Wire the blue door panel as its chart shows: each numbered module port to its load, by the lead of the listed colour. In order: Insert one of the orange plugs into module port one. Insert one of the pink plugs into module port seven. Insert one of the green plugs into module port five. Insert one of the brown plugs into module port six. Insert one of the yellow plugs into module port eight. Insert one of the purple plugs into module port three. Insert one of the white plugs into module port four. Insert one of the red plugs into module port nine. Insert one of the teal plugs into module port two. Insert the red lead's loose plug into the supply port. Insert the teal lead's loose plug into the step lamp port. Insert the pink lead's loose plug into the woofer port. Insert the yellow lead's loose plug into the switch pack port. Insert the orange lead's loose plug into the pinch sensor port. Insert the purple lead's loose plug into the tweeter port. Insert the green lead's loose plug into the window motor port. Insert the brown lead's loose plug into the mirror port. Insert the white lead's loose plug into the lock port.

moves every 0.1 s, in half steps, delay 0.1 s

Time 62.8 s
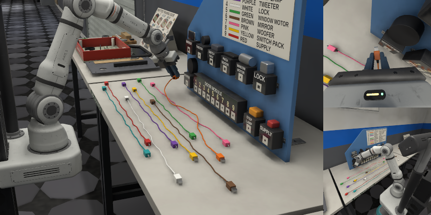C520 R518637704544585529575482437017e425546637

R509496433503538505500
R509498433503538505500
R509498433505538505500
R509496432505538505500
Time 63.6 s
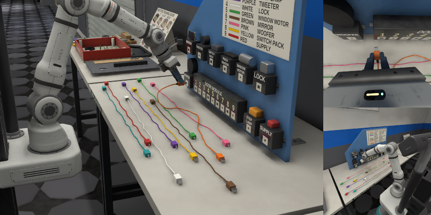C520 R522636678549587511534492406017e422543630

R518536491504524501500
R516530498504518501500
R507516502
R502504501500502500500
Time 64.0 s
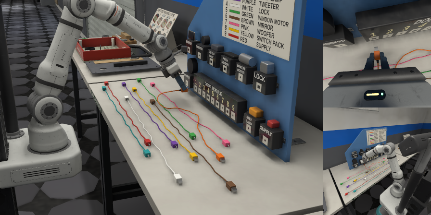C520 R525643676549587505518496402017e427546633

hold
hold
R500500500
hold
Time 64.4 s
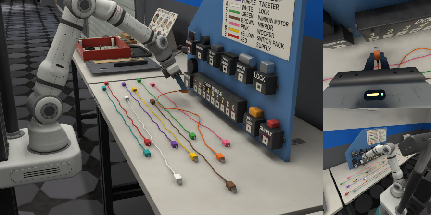C520 R525643676549587505518495402017e427546633

hold
R500498500498496499500
R498498501497490497500
R499498502497488497500
R498498501497490497500
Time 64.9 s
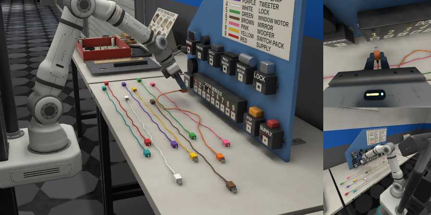C520 R525643676550586506523494403017e426546632

hold
hold
hold
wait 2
R513498503
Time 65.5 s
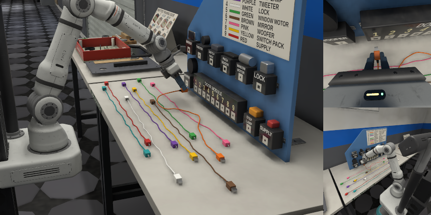C520 R525643676551586507526492404017e426545632

R524496504500498500500
R526498506
R524496504
R518498504
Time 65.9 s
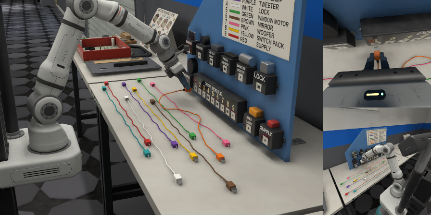C520 R530642677551586507527492404017e429547633

R514500505
R511500503498500501500
R511498503
R511500503
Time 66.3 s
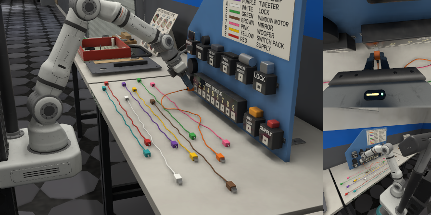C520 R532642678550586507527492404017e431548634

hold
R504500501
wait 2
R500500500500500500500
hold
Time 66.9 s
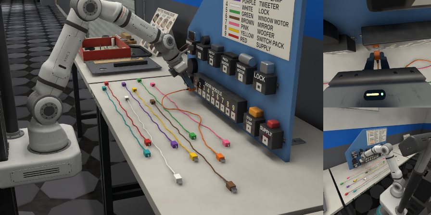C520 R533642679550586506527492404017e432548635

hold
hold
R500500500500500500510
R500500500500500500509
hold
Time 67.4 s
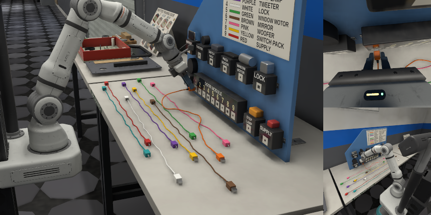C520 R533642679550586506527492404025e432548635

hold
R502500499
R504502499504498499500
R504504501508496500500
R502504499508496500500
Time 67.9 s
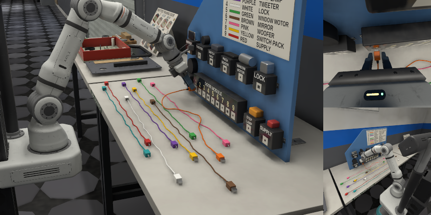C520 R534643679550586507527493404026e432548634

R502506499506496500500
R501504502506496500500
R500504500506498500500
hold
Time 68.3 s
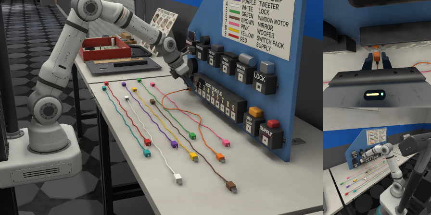C520 R534644679549586514530499405026e433548633

hold
hold
R500500500500500500474
hold
hold
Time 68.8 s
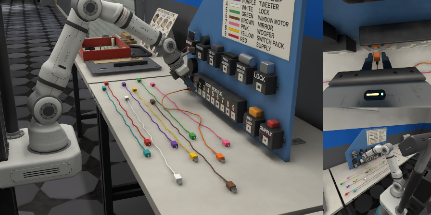C520 R534644679550586515530499405025e433548633

hold
hold
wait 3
R506500500
R511500503
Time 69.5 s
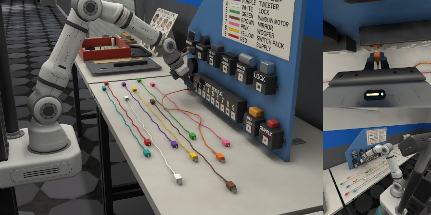C520 R534644679549586515530499405017e433548633

R516500504
R518500506
R518500506
R516500504
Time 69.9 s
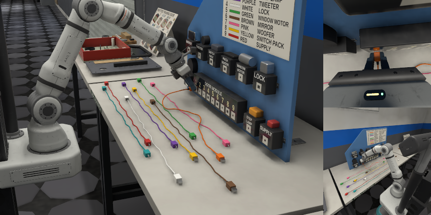C520 R536644679549586515530499405017e434549634

R509500502
R504500501
R500500500
R498500499499500498500
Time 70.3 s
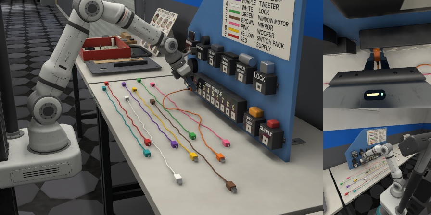C520 R536644679549586515530499405017e434549633

R496500499
hold
hold
R500498500500500500500
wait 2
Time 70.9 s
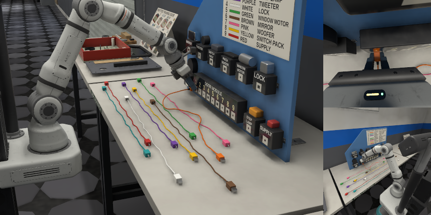C520 R536644679550585515530499405017e434549633

hold
R500498500500500500513
hold
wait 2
R495494497500502500500
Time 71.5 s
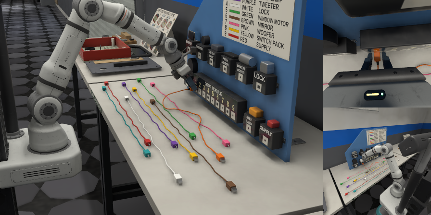C520 R536644679550585515530499405030e434549633

R487478491500508500500
R486464477500518500500
R491464451500526500500
R504474427500532500500
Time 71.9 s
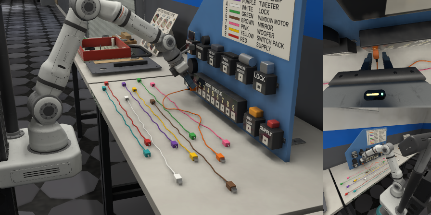C520 R534639676551585510521499402030e429546631

R515488407501536502500
R521498397501538502500
R524502393500540500500
R524500393500538500500
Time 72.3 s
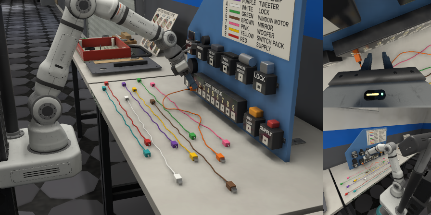C520 R536636658551586499498500400030e429545627

R522502395498538501500
R522502395498538501500
R522500395500538500500
R522500393500538500500
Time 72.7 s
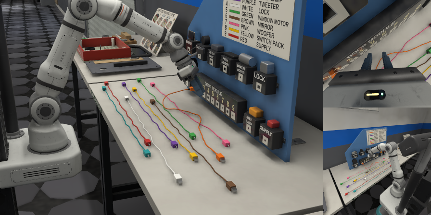C520 R541637635549586484470499405030e432546623

R522502393498538499500
R522502395498538499500
R520500395500538500500
R520500395500538500500
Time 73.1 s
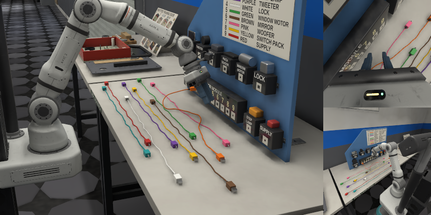C520 R547637610542586470442500419030e439549617

R520502395500538500500
R518502396500538500500
R518500396500538500500
R517504400498538501500
